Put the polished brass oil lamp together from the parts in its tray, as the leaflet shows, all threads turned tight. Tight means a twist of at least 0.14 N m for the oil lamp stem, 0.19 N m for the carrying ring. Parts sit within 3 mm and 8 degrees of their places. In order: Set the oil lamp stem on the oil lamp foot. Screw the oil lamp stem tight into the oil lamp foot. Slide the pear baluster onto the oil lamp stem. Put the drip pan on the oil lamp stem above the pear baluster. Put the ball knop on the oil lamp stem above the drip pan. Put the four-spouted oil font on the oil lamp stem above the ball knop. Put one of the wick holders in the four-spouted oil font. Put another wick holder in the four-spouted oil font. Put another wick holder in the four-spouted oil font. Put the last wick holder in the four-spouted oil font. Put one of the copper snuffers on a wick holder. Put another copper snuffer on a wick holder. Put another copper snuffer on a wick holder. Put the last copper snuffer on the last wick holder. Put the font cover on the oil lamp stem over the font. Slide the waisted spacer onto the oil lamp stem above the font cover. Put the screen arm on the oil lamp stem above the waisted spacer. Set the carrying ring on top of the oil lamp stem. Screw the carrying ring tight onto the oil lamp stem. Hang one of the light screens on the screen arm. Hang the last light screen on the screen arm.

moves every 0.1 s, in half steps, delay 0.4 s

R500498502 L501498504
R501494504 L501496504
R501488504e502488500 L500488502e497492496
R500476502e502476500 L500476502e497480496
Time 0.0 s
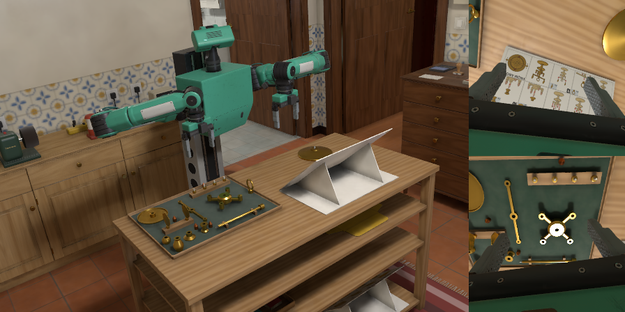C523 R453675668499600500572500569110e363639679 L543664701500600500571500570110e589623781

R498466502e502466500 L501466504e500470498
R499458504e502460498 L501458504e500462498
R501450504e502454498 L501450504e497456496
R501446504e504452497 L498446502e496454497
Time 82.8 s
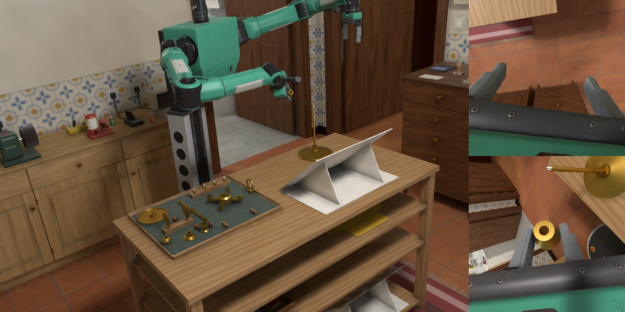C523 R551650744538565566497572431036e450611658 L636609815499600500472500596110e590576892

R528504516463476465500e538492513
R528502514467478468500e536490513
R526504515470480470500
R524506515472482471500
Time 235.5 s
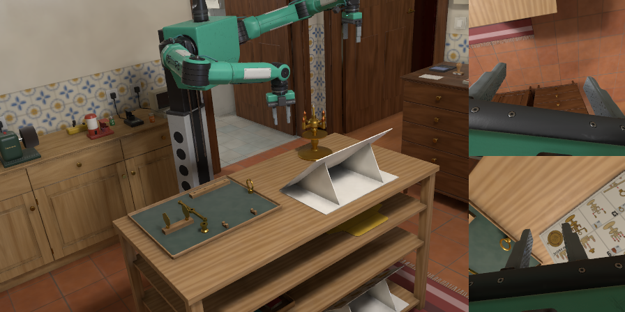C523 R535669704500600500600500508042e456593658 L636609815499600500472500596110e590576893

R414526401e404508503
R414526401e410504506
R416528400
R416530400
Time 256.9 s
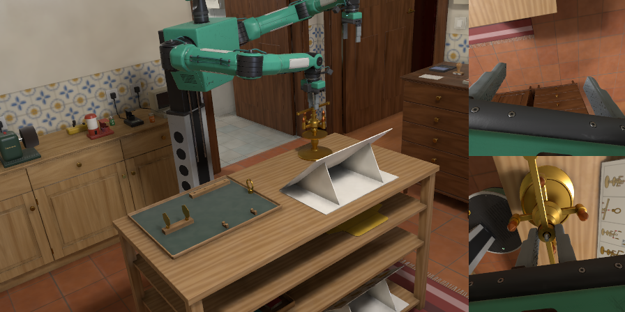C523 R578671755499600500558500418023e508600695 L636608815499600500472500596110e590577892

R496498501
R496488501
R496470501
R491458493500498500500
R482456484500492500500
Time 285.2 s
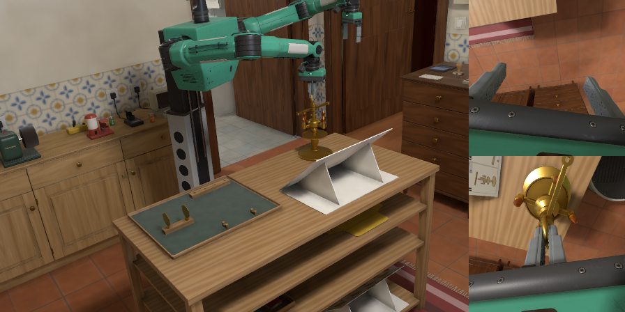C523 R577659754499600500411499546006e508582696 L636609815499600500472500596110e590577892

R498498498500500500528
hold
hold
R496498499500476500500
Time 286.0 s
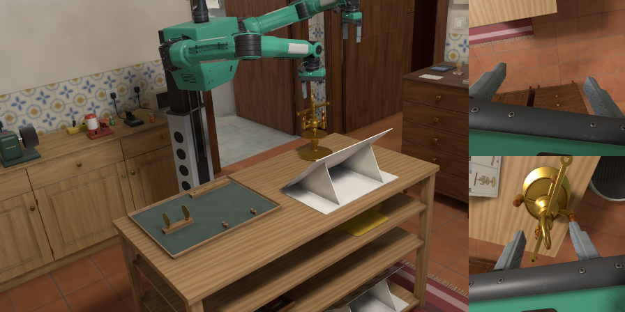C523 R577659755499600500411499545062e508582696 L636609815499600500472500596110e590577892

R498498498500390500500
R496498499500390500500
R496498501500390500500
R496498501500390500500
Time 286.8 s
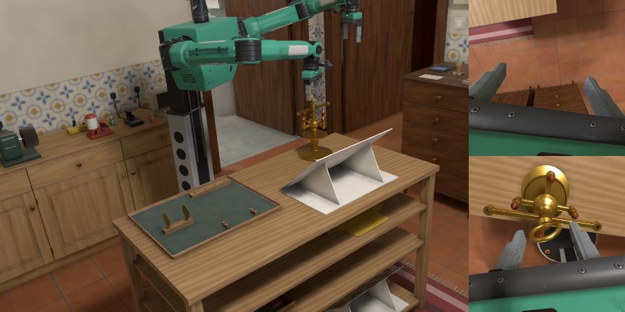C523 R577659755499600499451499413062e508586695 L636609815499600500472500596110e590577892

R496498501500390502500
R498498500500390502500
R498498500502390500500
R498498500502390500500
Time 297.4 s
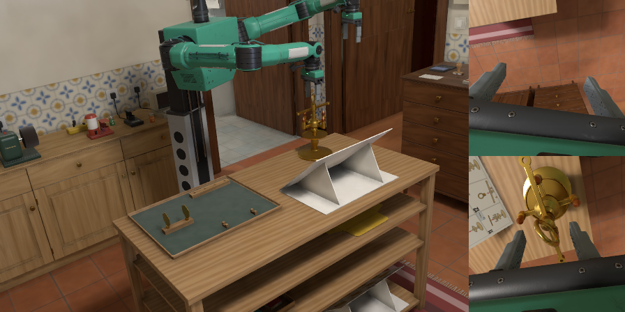C523 R577659755499600500455500589062e507592694 L636609815499600500472500596110e590577892

R498498500500500498468
R496498501
R496498499500500500500
R496498499500502500500
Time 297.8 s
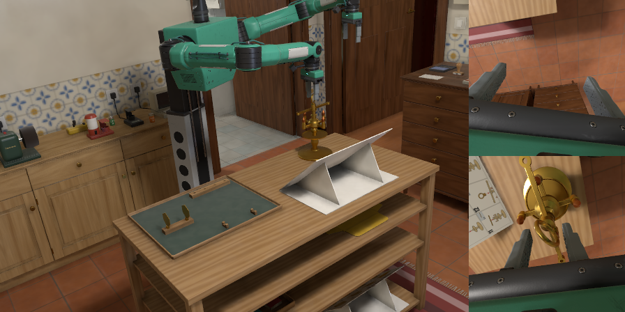C523 R577659755499600499455500589032e507592694 L636609815499600500472500596110e590577892

R496498499500516500500
R496500499500534500500
R496500499500566500500
R496500499500596500500
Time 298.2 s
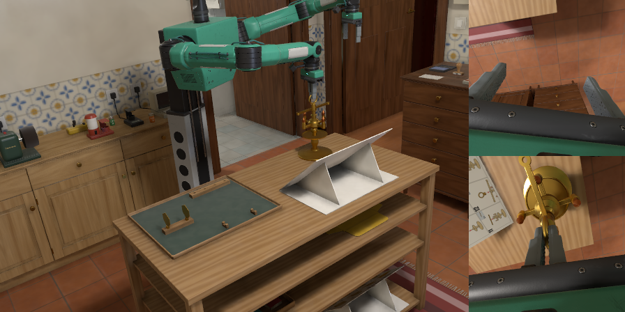C523 R577659755499600499455500589006e507592694 L636609815499600500472500596110e590577892

R496500499500610498500
R498500498500614498500
R497500496500614498500e503492504
R496500497500614498500
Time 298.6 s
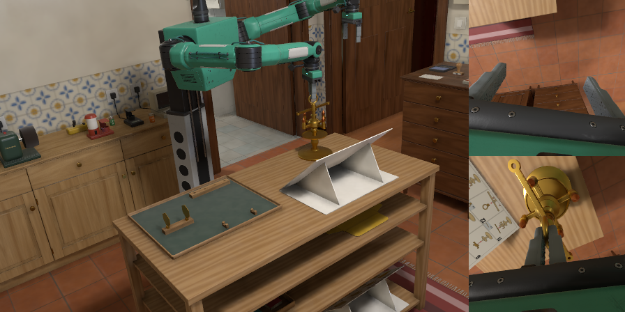C523 R577659755499600499480500598006e507592694 L636609815499600500472500596110e590577892

R496500497500612498500
R495500495500614500500
R495500495498614500500
R495500495498614500500
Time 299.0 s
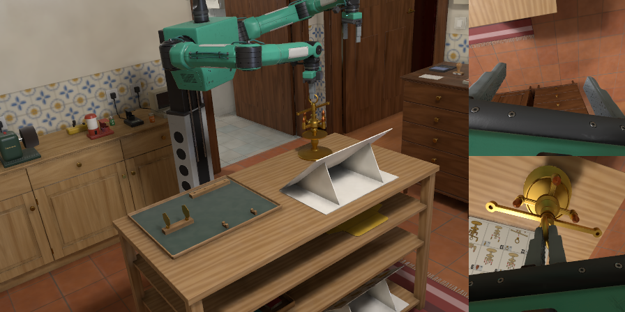C523 R577659755499600500558501581006e507591694 L636609815499600500472500596110e590577892

R493500495498614498500
R493500495498614498500
R493500495500614500500
R491500495500606500500
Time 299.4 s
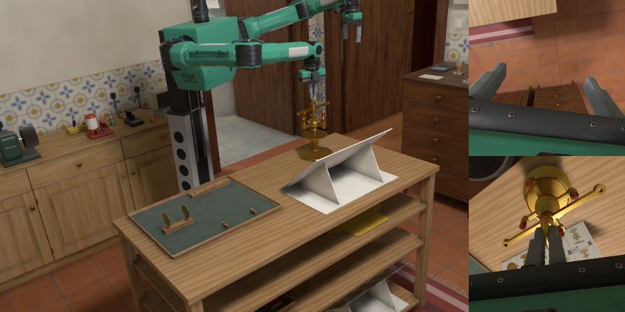C523 R578659755499600500599501512006e508590695 L636609815499600500472500596110e590577892

R491500495500570500500
hold
hold
hold
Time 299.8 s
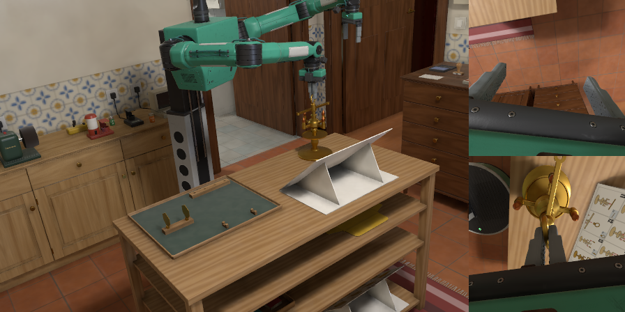C523 R578659755500600500577500436006e508589695 L636609815499600500472500596110e590577892

R492500497500520500500
R492500497500536500500
R490498499500528500500
hold
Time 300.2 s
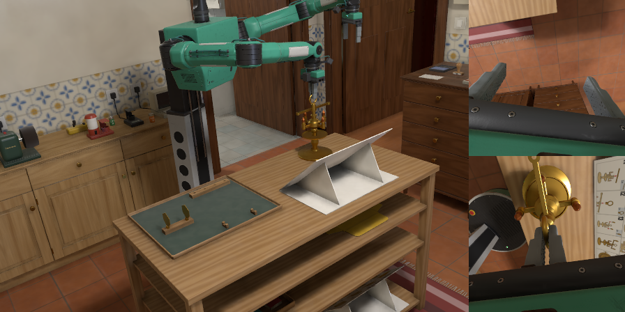C523 R578659755500600500555500416006e507589694 L636609815499600500472500596110e590577892

hold
hold
R492498503500518500500
R492498503500534500500
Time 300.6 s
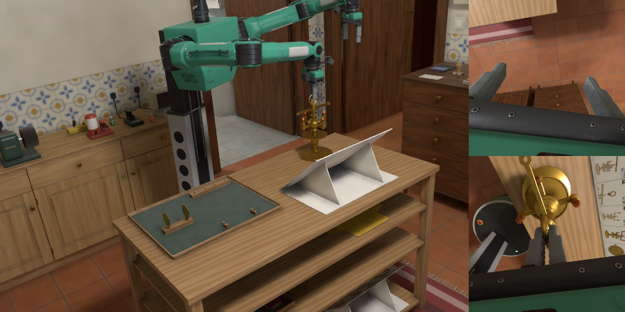C523 R578659754500600500541500409006e507589694 L636609815499600500472500596110e590577892

R492498503500528500500
hold
hold
R490498503500512502500
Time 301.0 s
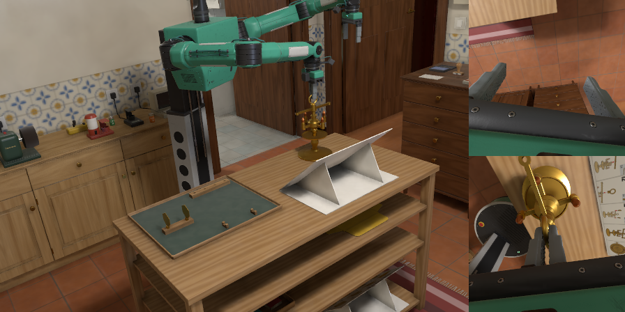C523 R578659754500600499536499407006e507588694 L636609815499600500472500596110e590577893

R490498503500520502500
R492498503500518500500
hold
hold
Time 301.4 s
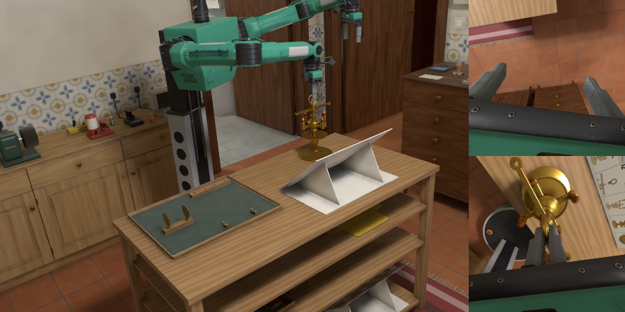C523 R578659754500600499526499403007e507588694 L636609815499600500472500596110e590577893

R493498505502512502500
R493498505502520500500
R493498505500518500500
hold
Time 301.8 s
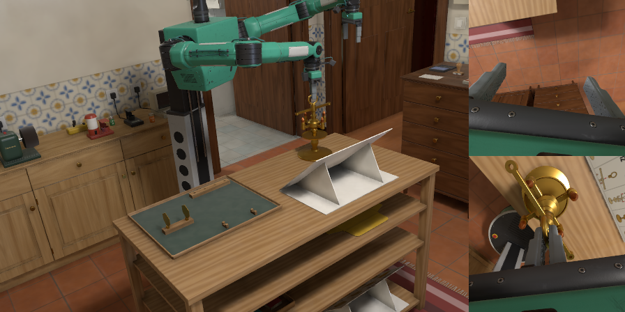C523 R578659754500600499517499402007e507588695 L636609815499600500472500596110e590577893

hold
R493498505500504500519
hold
R494498501
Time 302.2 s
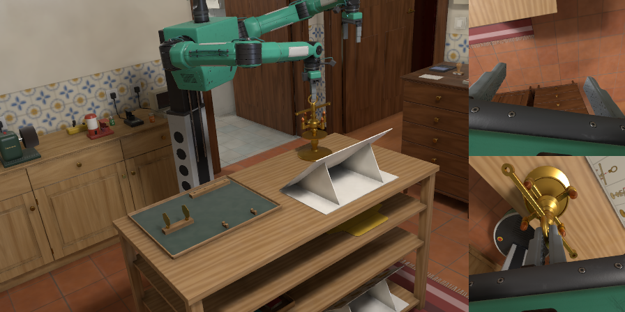C523 R578659754500600499509499400007e507588695 L636609815499600500472500596110e590577893

hold
R498496498
R498480498
R496462499
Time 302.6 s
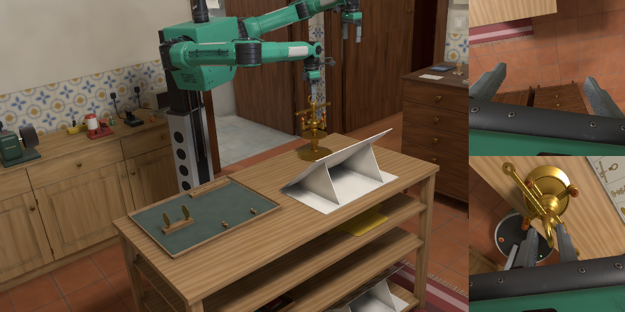C523 R577659755500600499508499400026e508588695 L636609815499600500472500596110e590577893

R485456490e491474491
R471462478500504500500e479476477
R447476453502508500500e457482451
R424488431502512500500e436488432
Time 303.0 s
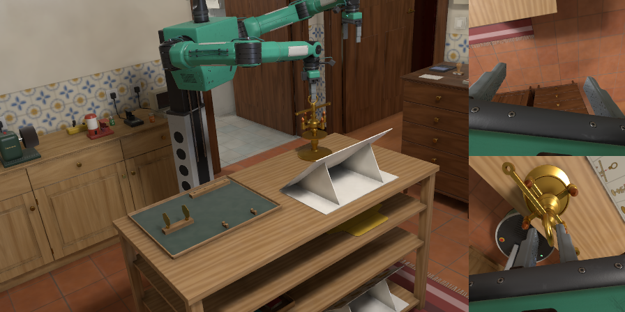C523 R577658755500600499507499400026e507587695 L636609815499600500472500596110e590577892

R406498416500516500500e419496420
R399506411500516502500e409504419
R399512411500518502500e401506424
R399516411500518500500e392504430
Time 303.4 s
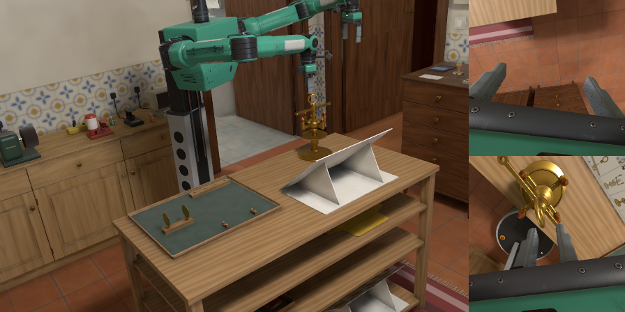C523 R572651750500600499504499400026e502582689 L636609815499600500472500596110e590577892

R399516411500518500500
R397516409500520502500
R397520409500522502500
R399522409500522500500
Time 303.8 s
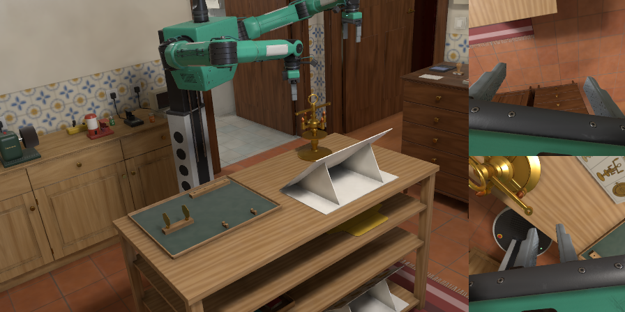C523 R552652731500600500492500400026e482581671 L636608815499600500472500596110e590577892

R399524409500522500500e367516469
R401522410500522500500e373514483
R401524412500522502500e372516491
R401526412500522502500e375520501
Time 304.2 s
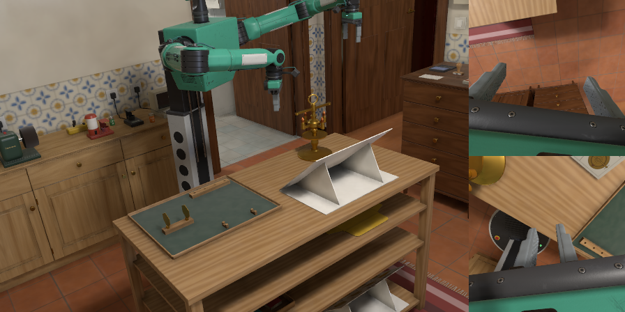C523 R531655712500600500478500403026e456584659 L636608815499600500472500596110e590577892

R401526412500522500500e376520510
R401528412498522500500
R401528412498522500500
R403528412500522500500
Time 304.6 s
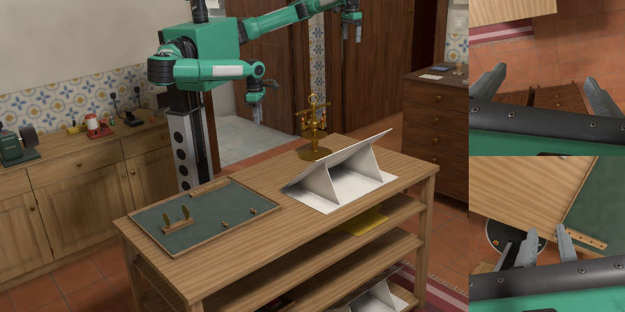C523 R510661693500600500462500407026e427587654 L636609815499600500472500596110e590577892

R403532412500522500500
R404534414500522500500
R404536414498520500500
R404538414498520500500
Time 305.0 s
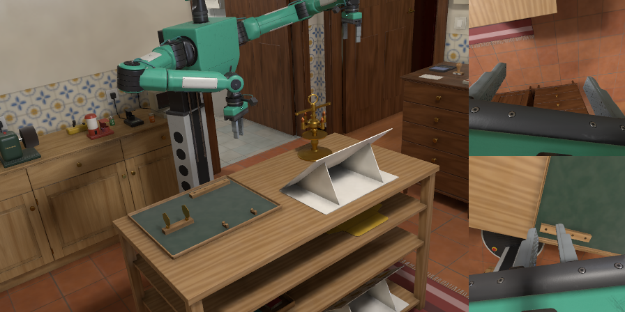C523 R489667674500600500447500415026e399592658 L636608814499600500472500596110e590577892

R406542416500520500500
R408546415500520500500
R410552419498518500500
R411558421498518500500
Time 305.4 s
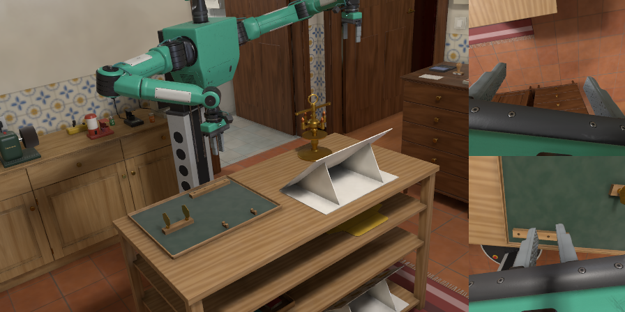C523 R469674655500600500435500424026e379595666 L636608814499600500472500596110e590577892

R422568430498516500500
R436572442498514500500
R459564463498510500500
R480550485498506500500
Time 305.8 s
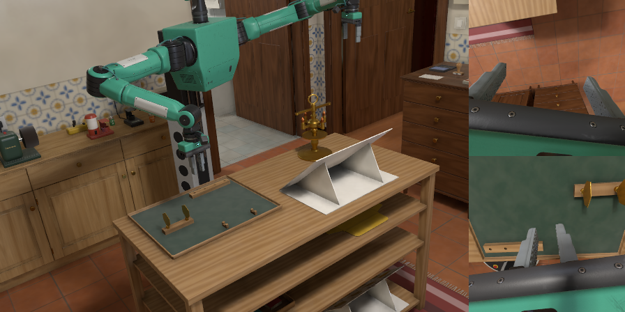C523 R449685637500600500424500434026e369596672 L636608814499600500472500596110e590577892

R494526497
R498508502500502500500
hold
hold
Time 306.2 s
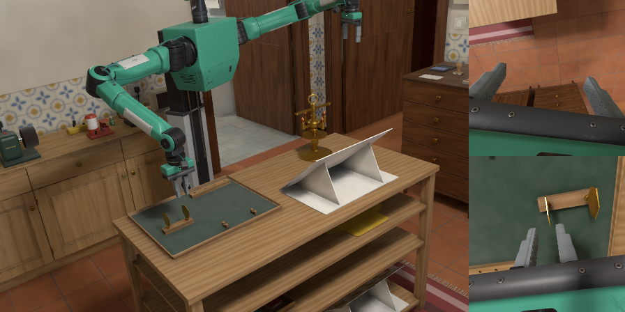C523 R435699624500600500418500442026e370596672 L636608814499600500472500596110e590577892

hold
hold
R502496502
R504496503
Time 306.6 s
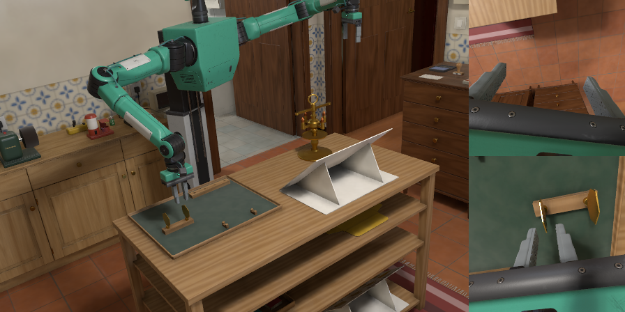C523 R434703624500600500417500444026e372596671 L636608814499600500472500596110e590577892

hold
hold
hold
R500514500
R502530500500498500500
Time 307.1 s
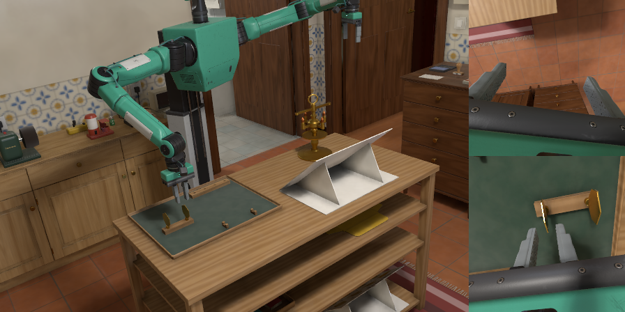C523 R435703624500600500417500444026e372596671 L636608814499600500472500596110e590577892

R502538500
R502540500
R500538502
R498530502
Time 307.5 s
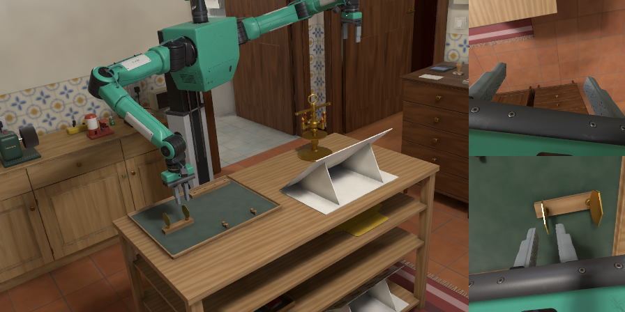C523 R435705624500600500417500444026e373597670 L636608814499600500472500596110e590577892

R498514502
hold
hold
R500498502498500500474
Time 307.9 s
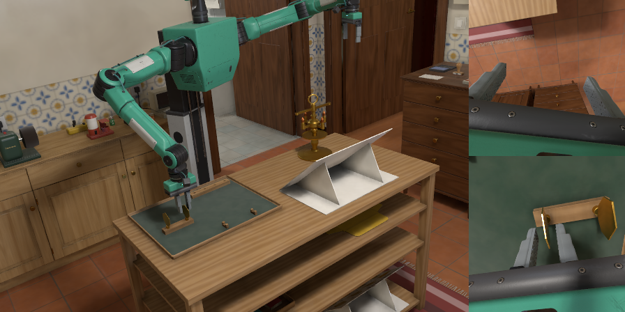C523 R435714624500600500418500443026e378598667 L636608814499600500472500596110e590577892

R500498500
hold
hold
R498494502
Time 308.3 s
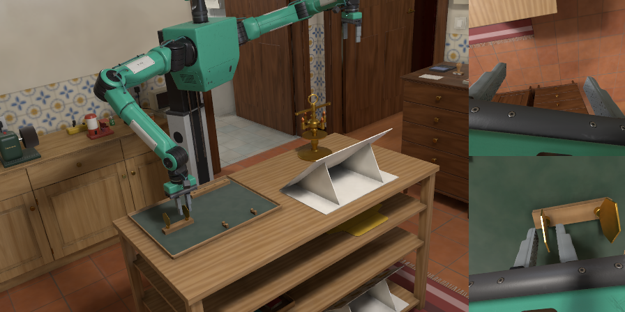C523 R435715624500600500418500443025e379599666 L636608814499600500472500596110e590577892

R498476502
R499456504
R501442504
R505432507
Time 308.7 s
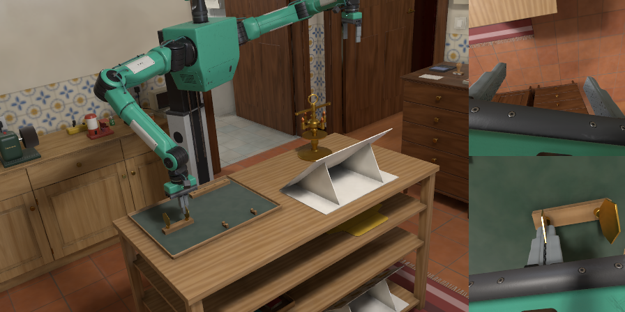C523 R435715623500600500418500443001e379599666 L636608814499600500472500596110e590577892

R519418522
R538404541
R557406561
R571414575502502500500
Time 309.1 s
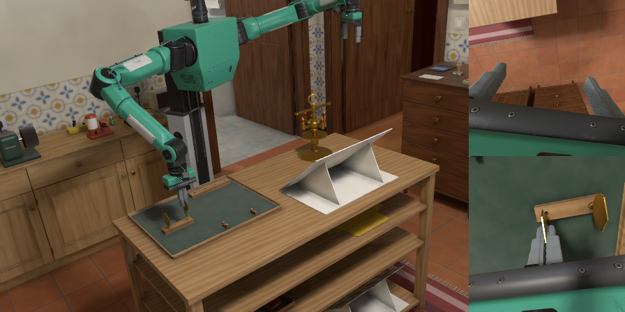C523 R436706624500600499418500443001e375597669 L636608814499600500472500596110e590577892

R580428584
R587436589
R589444593500502500500
R591450595
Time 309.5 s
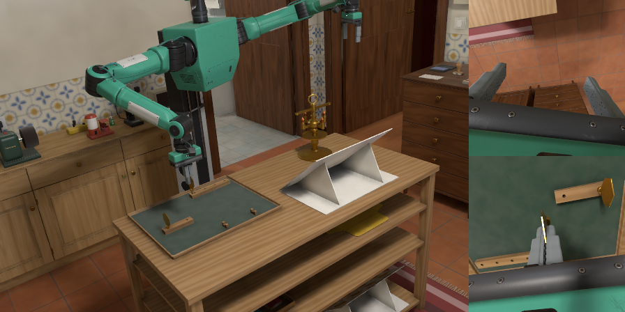C523 R445687633500600499418499443001e369595673 L636608814499600500472500596110e590577892

R591454595502502500500
R591456595e585496456 Le501500496
R591460595502502500500e595490457
R593460594e607488457
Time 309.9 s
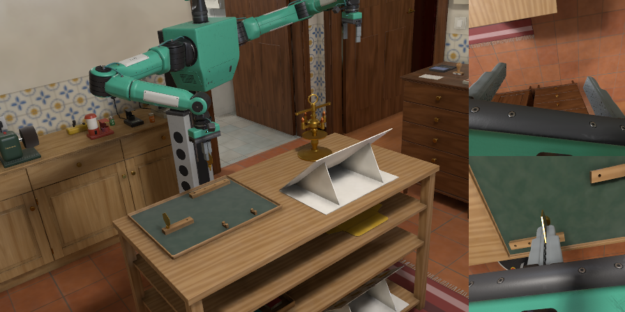C523 R463674652500600499417500445001e373595670 L636608814499600500472500596110e590577892

R592466597e618490464
R594466598500502500500
R592470597
R594470596502502500500
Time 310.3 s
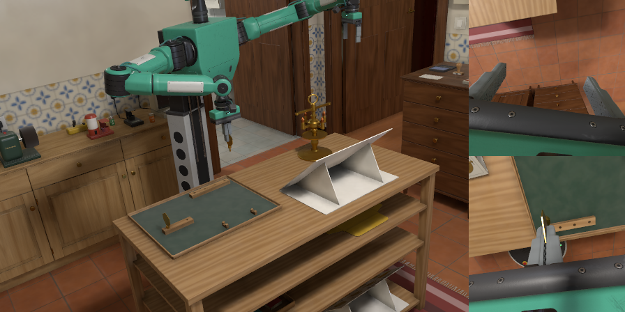C523 R483665671500600500416500446001e389595661 L636608814499600500472500596110e590577892

R594472596502502500500e645482497
R594474598
R594476596
R592478597500502498500
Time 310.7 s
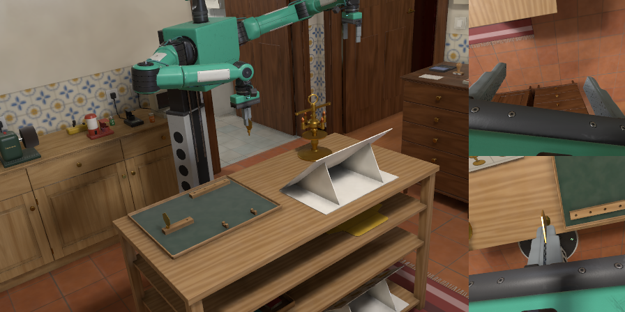C523 R504659692500600499415499447001e415593655 L636609814499600500472500596110e590577892

R592480597e639490542
R594484596502502500500e634490551
R591490593e623496556
R582494586e607500558
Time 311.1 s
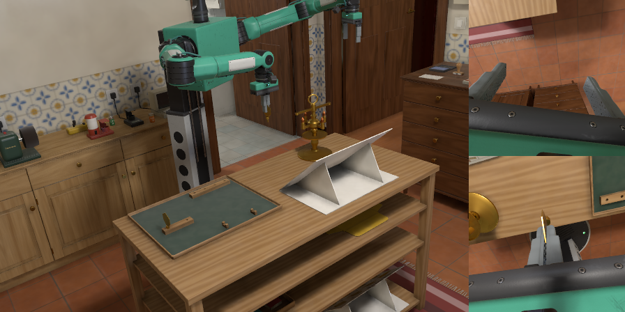C523 R524654712500600500415499448001e446590656 L636609815499600500472500596110e590577892

R561502566500500498500
R540508541
R519504518
R503502504
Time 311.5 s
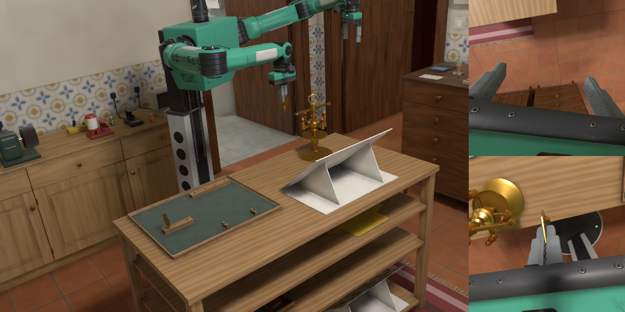C523 R545651732499600500414499449001e475588666 L636609815499600500472500596110e590577892

hold
hold
R498498500
hold
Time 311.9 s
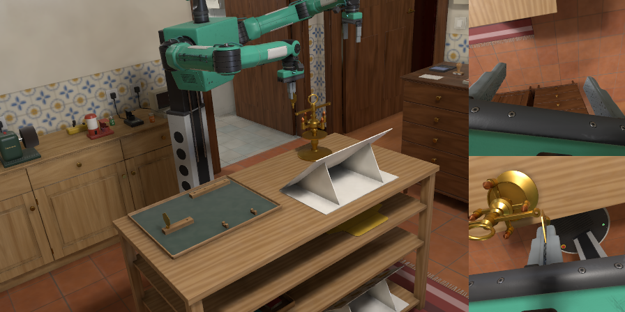C523 R553652740500600500414499449001e487588674 L636609815499600500472500596110e590577892

R496498499
R494498497
hold
hold
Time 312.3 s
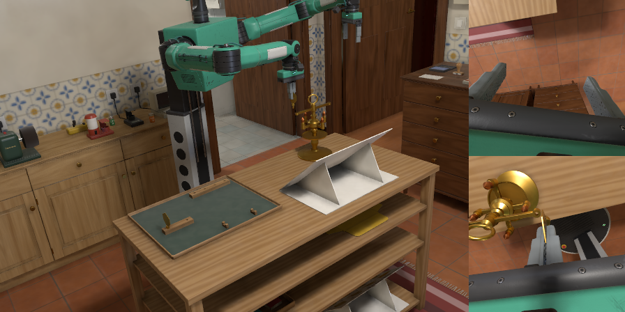C523 R553653740500600500414500449001e487588674 L636609815499600500472500596110e590577892

hold
R511504509
R522510517500502498500
R518518516
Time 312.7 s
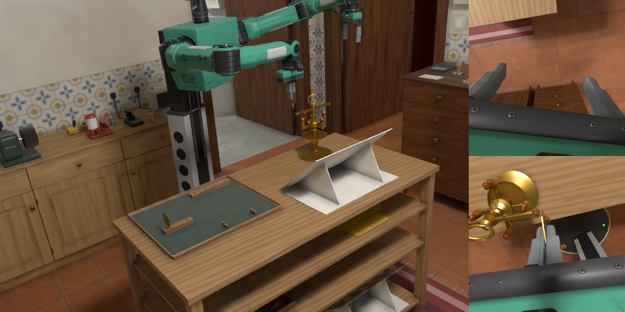C523 R552653740500600500414500449001e487588674 L636609815499600500472500596110e590577892

R509522507498500498500
R500522502
R498518500
R496516499
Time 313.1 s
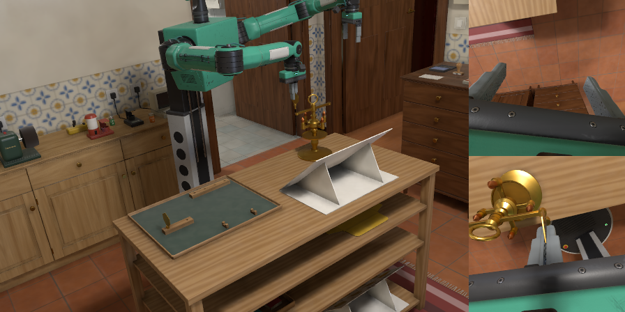C523 R556654743500600500414500449001e490589676 L636609815499600500472500596110e590577892

R498514498
R498514500
R498514500
hold
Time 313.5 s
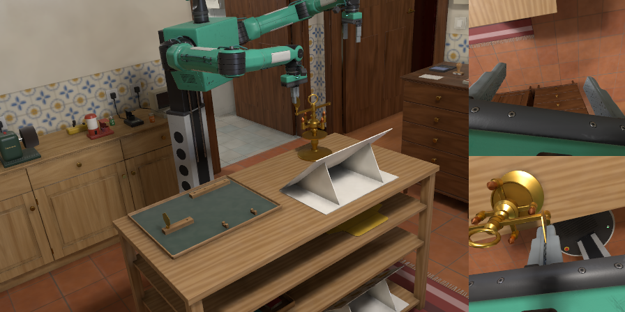C523 R556659743501600499414500449001e491592677 L636609815499600500472500596110e590577892

hold
R496502499500500500525
hold
hold
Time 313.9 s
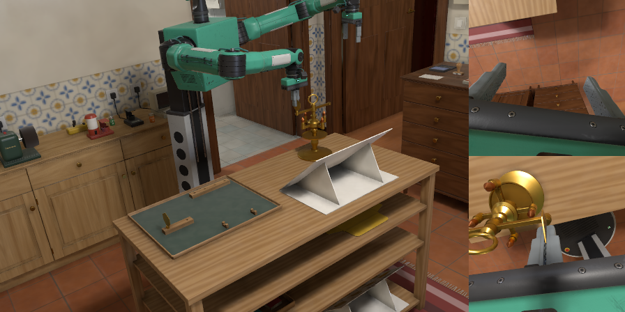C523 R557662743501600499414500449001e491594677 L636609815499600500472500596110e590577892

hold
R496494501
R496478501
R498460500
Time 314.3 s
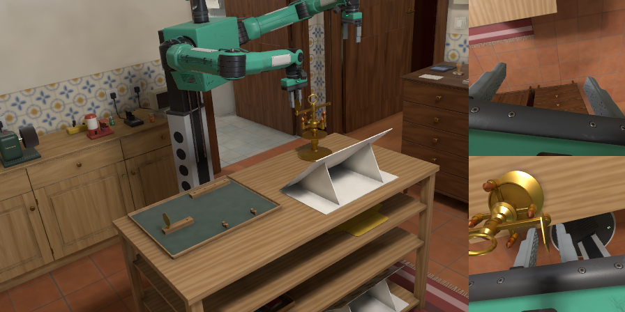C523 R556663743501600499414500449026e491594677 L636609815499600500472500596110e590577892

R496450499
R491452495
R473462477
R449474454
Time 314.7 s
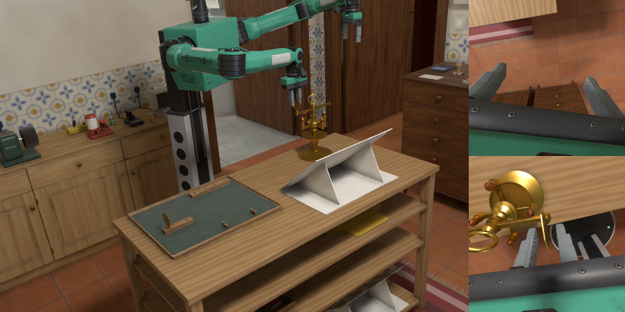C523 R556660743501600499414500449026e491593677 L636609815499600500472500596110e590577892

R424488429
R408498413502498500500e395494437
R399506407e379500438
R397510407
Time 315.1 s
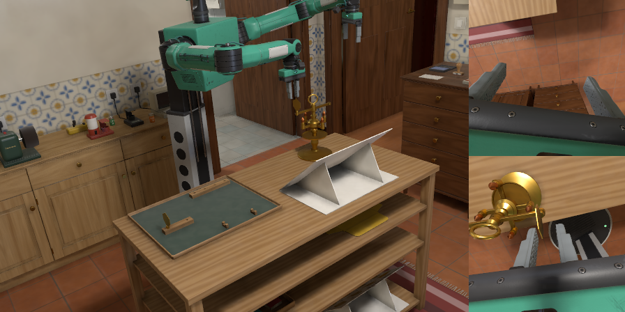C523 R553651740501600499414500449026e489588675 L636609815499600500472500596110e590577892

R397516407
R399518407498498502500
R401520406
R401520406e359510487
